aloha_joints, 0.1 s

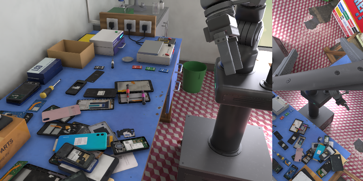R joints -65 11 2 106 39 55 60, 159 547 326, -39 41 -82, 30 90 31, 110. Camera 259 1092 582, 22 -81 -55, -96 -26 0
[-1.142, 0.195, 0.026, 1.842, 0.680, 0.958, 1.039, 1.00]

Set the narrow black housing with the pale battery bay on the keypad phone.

[-1.142, 0.195, 0.026, 1.842, 0.680, 0.958, 1.039, 0.64]
